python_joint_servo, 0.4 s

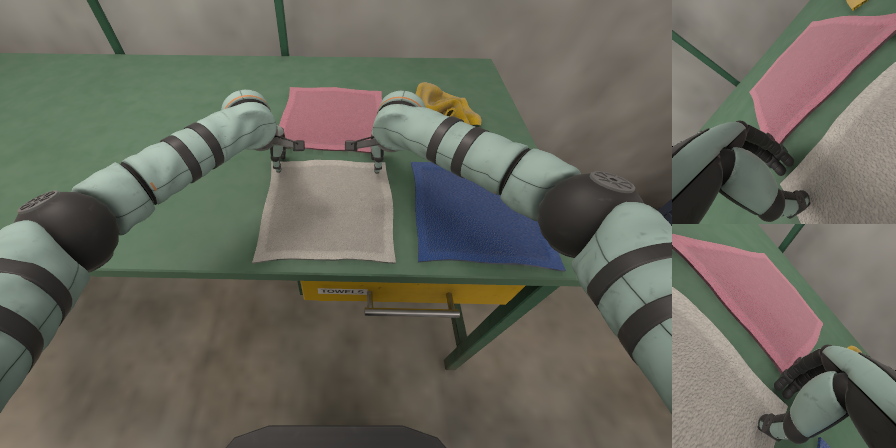R joints 78 26 -66 54 64 -67 72, 691 -90 841, 0 0 -100, 100 -2 0, 28, tips 12 19 105, 18 60 105, 3 60 105. L joints 72 29 -56 57 61 -69 64, 695 126 841, 0 0 -100, -100 2 0, 28, tips 13 -19 104, 18 -59 105, 3 -59 106. Torso joints 226. Base. Head 0 45. Camera 151 0 1341, 60 0 -80, 0 -100 0
right.servo_j([1.359, 0.457, -1.154, 0.949, 1.113, -1.171, 1.256])
right.gripper.move(0.028)
right.move_thumb(0.012, 0.019, 0.105)
right.move_index(0.018, 0.060, 0.105)
right.move_middle(0.003, 0.060, 0.105)
left.servo_j([1.264, 0.503, -0.979, 0.988, 1.058, -1.196, 1.112])
left.gripper.move(0.028)
left.move_thumb(0.013, -0.019, 0.104)
left.move_index(0.018, -0.059, 0.105)
left.move_middle(0.003, -0.059, 0.106)
torso.move(0.226)
base.move(0.000, 0.000, 0.000)
head.move(0.000, 0.784)

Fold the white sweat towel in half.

right.servo_j([1.348, 0.440, -1.158, 0.920, 1.096, -1.144, 1.244])
right.move_index(0.018, 0.060, 0.106)
right.move_middle(0.003, 0.060, 0.106)
left.servo_j([1.256, 0.487, -0.983, 0.957, 1.042, -1.166, 1.096])
head.move(0.000, 0.787)
